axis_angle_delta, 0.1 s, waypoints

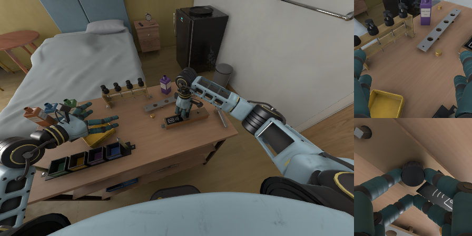R 507 -100 55, 0 0 -100, -78 62 0, 21, tips 19 -18 131, 19 19 131, -19 6 126, -19 -5 126. L 440 247 192, 76 -47 -44, -56 -82 -9, 112, tips 19 66 131, 19 -66 131, -19 -66 131, -19 66 131. Base. Camera 124 -9 568, 57 -8 -82, -14 -99 0

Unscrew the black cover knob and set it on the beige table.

right position: -2.0 0.2 0.1; rotation: 0.00 0.00 1.00 65.8; gripper: 0.7; thumb: 0.0 2.0 -0.8; index: 0.0 -3.0 -1.5; middle: 0.0 -1.4 -0.8; ring: 0.0 1.4 -0.8
left position: 0.0 -0.1 0.0
base: 0.0 0.0 0.0
